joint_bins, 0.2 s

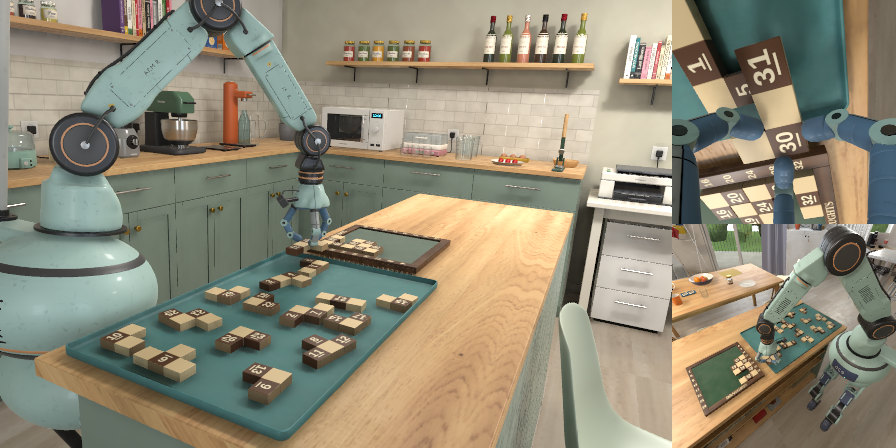R joints 38 31 109 8 34 -89, 364 -289 900, 1 0 -100, 72 70 1, 36, tips 0 -27 133, 22 12 133, -22 12 133. Torso joints 291. Base. Camera -690 -880 1245, 87 43 -24, 45 -89 5

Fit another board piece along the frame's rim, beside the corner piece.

127 129 126 127 129 130 38 128 128 128 128 128 128 128 128 128 128 134 128 128
